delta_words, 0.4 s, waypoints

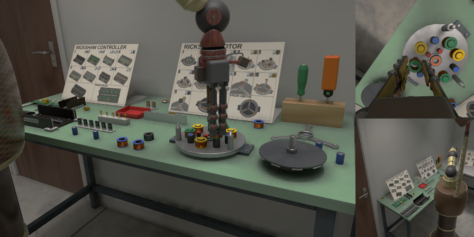R 84 276 737, 0 100 0, -23 0 97, 33. Base. Camera 361, -2 32 95, 100 5 0

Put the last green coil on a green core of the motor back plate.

R down 1 away 2 close 10
